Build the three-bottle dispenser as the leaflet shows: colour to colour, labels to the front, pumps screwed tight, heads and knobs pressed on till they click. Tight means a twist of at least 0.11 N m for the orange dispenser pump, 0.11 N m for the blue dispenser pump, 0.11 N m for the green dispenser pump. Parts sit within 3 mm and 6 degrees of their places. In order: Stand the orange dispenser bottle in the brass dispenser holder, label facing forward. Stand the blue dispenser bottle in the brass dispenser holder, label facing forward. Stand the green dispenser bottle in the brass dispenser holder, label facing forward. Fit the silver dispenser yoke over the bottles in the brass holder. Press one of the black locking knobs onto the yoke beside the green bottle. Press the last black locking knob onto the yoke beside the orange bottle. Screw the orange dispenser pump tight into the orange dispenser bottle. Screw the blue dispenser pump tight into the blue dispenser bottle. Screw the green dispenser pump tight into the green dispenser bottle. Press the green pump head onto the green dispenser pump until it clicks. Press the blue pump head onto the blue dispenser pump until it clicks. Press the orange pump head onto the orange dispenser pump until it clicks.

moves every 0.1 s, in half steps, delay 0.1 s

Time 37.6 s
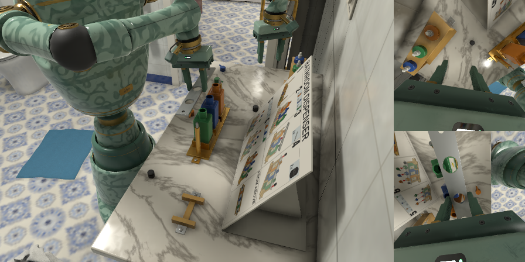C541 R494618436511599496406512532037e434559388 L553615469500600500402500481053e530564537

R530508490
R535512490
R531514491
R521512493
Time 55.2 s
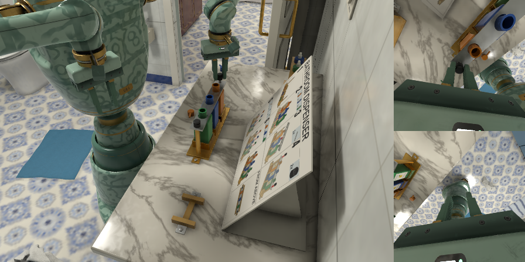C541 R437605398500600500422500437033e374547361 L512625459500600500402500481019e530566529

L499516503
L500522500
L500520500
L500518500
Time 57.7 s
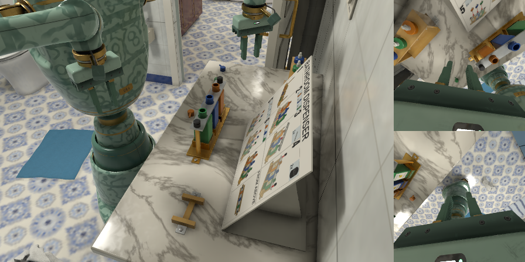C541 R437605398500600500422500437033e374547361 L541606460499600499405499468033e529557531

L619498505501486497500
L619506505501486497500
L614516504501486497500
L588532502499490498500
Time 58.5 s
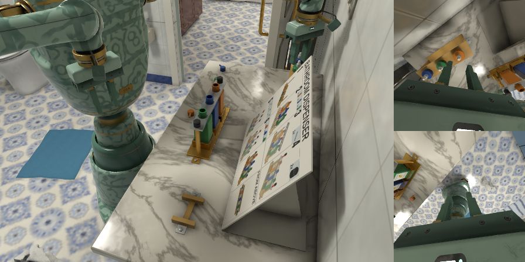C541 R437605398500600500422500437033e374547361 L575614461499600500410499457033e529563516

L500504500
hold
hold
hold
L501516497500500500517
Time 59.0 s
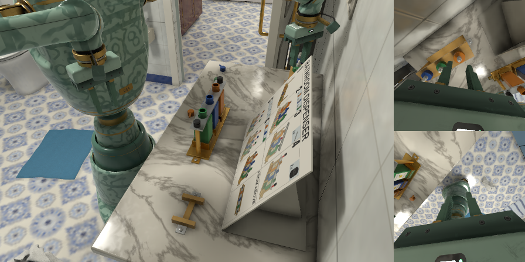C541 R437605398500600500422500437033e374547361 L575615461500600500410500456033e529564517

L504532494
L505550496
L502558499
L500548500
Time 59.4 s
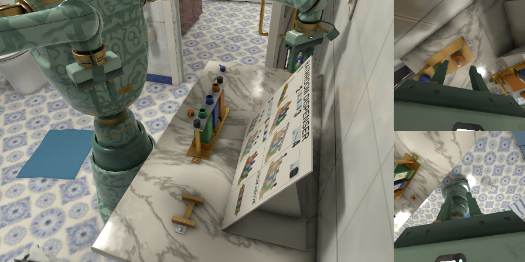C541 R437605398500600500422500437033e374547361 L576625460500600500410500456050e529569515

L500528500
L500512500
hold
hold
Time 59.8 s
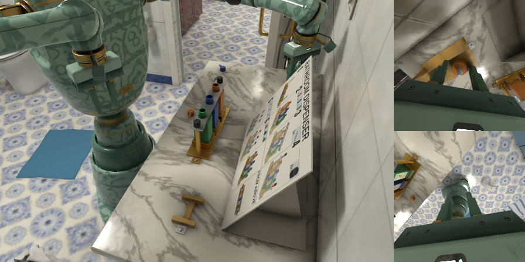C541 R437605398500600500422500437033e374547361 L576629460500600500410500456050e528571515

hold
hold
L498498501500500500460
L498498501500500500460
L499498503500500500468
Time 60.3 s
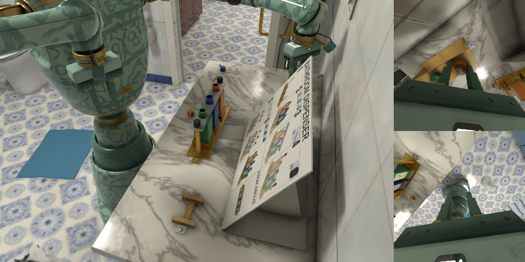C541 R437605398500600500422500437033e374547361 L576629460500600500410500456032e528571515

hold
L500484500
L500456500
L498422501
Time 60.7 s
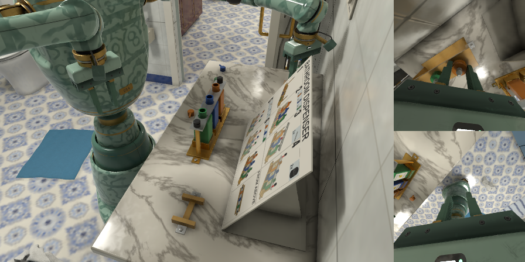C541 R437605398500600500422500437033e374547361 L576624460500600500410500457032e529569515

L498392501
L498374501
L498370501
L487382499500494500500
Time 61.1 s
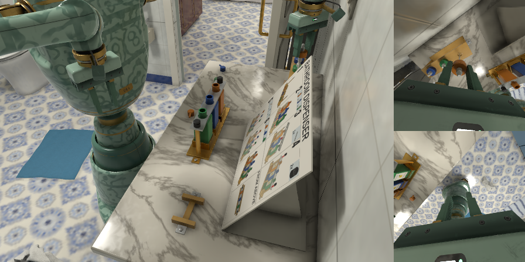C541 R437605398500600500422500437033e374547361 L576599460501600500410500456032e528557513

L468402496500482500500
Re500502500 L439428489500458500500e492446523
L406452483501430502500
L381474480499412503500
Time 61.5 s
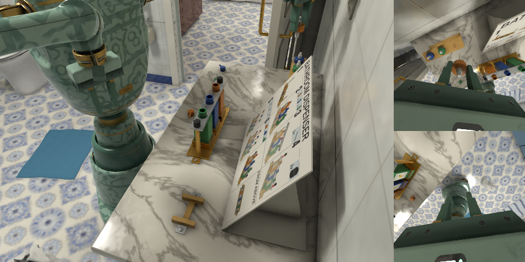C541 R437605398500600500422500437033e375547361 L560582457502600500433501426032e526545518

L370488478499406503500
L366496480499404503500
L368502479499404503500
L370508478497404503500
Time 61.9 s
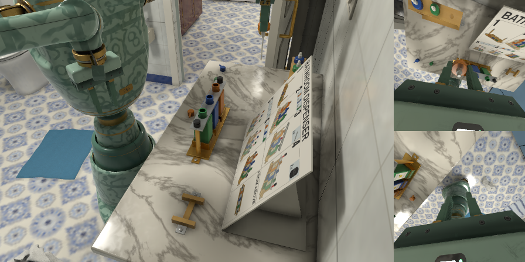C541 R437605398500600500422500437033e374547361 L536581453502600500489501401032e522534524

L369514477497404503500
L381526480499414503500
L402544484499430503500
L434552488499454503500
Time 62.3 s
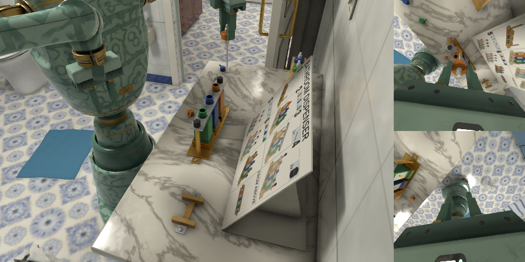C541 R437605398500600500422500437033e375547361 L510589449501600501553500415032e517524521

L467544494499478503500
L491528499
L498512501
hold
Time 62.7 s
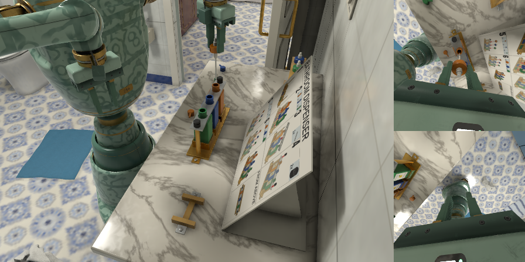C541 R437605398500600500422500437033e375547361 L508594448500600500557500418032e517525519

hold
hold
hold
L500508500
L500520500
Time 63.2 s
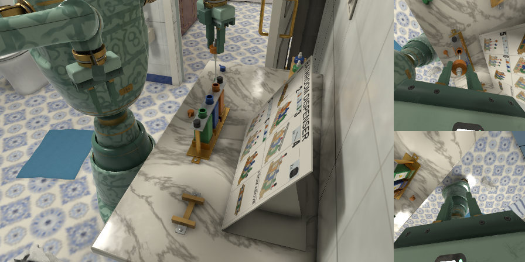C541 R437605398500600500422500437033e374547361 L508594448500600500557500418032e517526519

L500536500
L500550500
L500566500
L500578500
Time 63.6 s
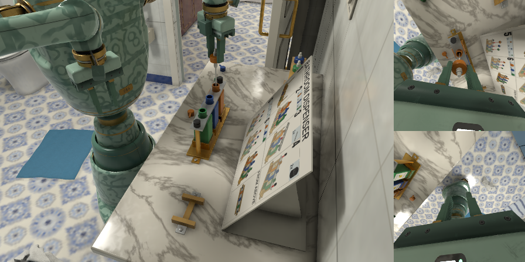C541 R437605398500600500422500437033e374547361 L508605448500600501557501418032e520531517

L500572500
L500558500
L499540503
L499522503
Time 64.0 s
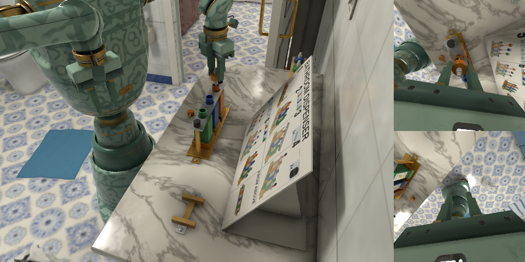C541 R437605398500600500422500437033e374547361 L508618448500600501557501418032e523537514

L498508501
hold
hold
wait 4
L498506501
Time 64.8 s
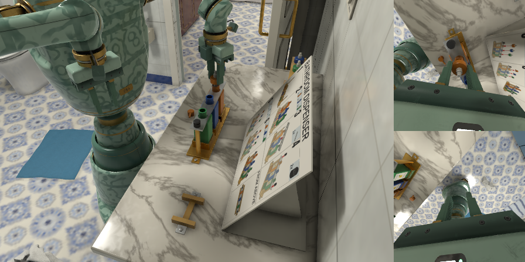C541 R437605398500600500422500437033e374547361 L508619448500600500557500418032e523538514

L496512500
L498512501
L502510504
L504510505
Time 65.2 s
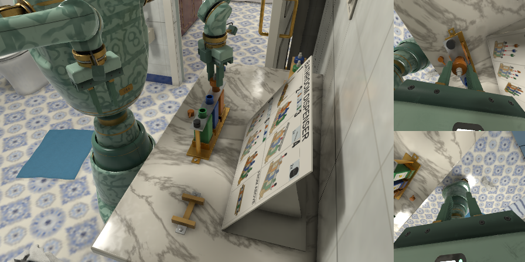C541 R437605398500600500422500437033e374547361 L507622448500600500557500418032e523539513

L504510505
L501508502
L498508501
hold
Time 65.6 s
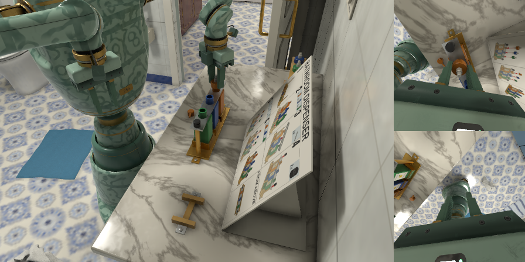C541 R437605398500600500422500437033e374547361 L508624449500600500557500418032e524540513

hold
L500500500
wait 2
L500500500499548498500
L500500500499598498500
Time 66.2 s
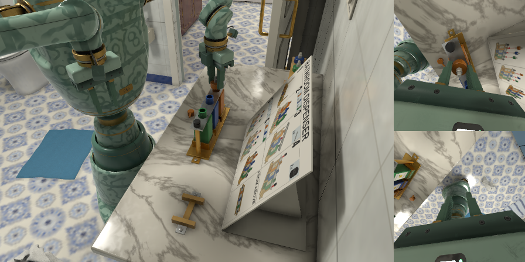C541 R437605398500600500422500437033e374547361 L508624449500600501554501416032e524542514

L500502500500616500500
L500502500502616499500
L500502500502614499500
L500502500500614500500
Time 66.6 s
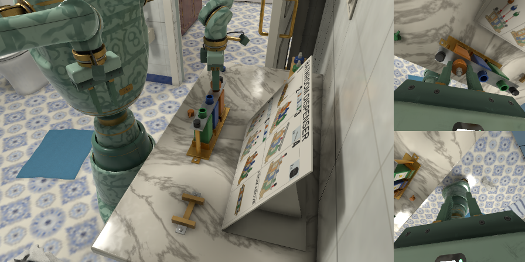C541 R437605398500600500422500437033e374547361 L508624448500600500471501404032e527549515

L500502500500616500500
L498502501500618500500
L498502501502618499500
L498502501502616499500
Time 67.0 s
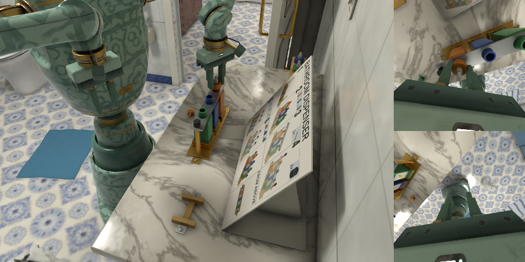C541 R437605398500600500422500437033e374547361 L508624448500600500408500461032e528556517

L498502501500616500500
L499502503500616500500
L499502503502618499500
L498502501502618499500
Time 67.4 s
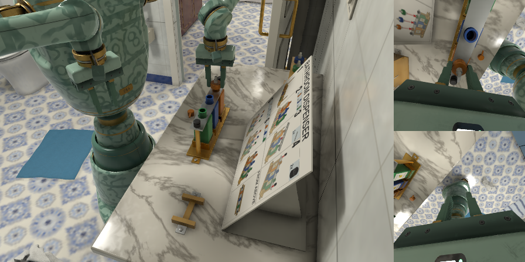C541 R437605398500600500422500437033e374547361 L507624448500600499410500545032e529563518

L499502503502618499500
L499502503502618499500
L501502502502616499500
L501502502502616499500e498540501
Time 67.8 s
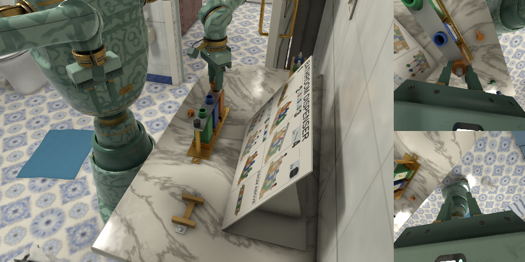C541 R437605398500600500422500437033e374547361 L507624448500600499478501597032e529570518

L499502503502616499500
L499502503502616499500
L501502502502616499500
L501502502502616499500
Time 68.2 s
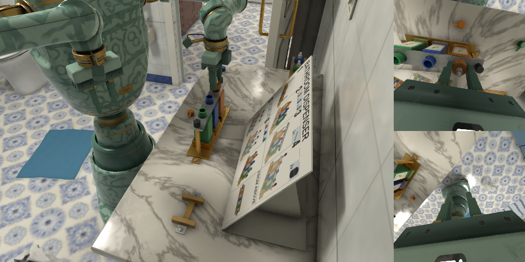C541 R437605398500600500422500437033e374547361 L507625448499600500560501580032e528577518

L501502502502618499500
L501502502502618499500
L501502502501616497500e492536490
L501502502501616497500
